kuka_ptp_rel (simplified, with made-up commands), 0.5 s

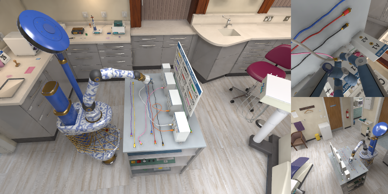R joints -11 18 7 95 21 25 -32, 641 223 1009, 60 38 -71, 59 38 71, 18, tips 0 28 102, 12 2 146, -10 1 146. Torso joints 410. Base. Camera 489 -797 1968, 6 65 -75, 100 -7 2

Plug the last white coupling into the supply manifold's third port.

PTP_REL {A1 -16.79, A2 2.47, A3 -20.67, A4 -6.91, A5 -18.22, A6 3.13, A7 33.90}
GRIP(2.7)
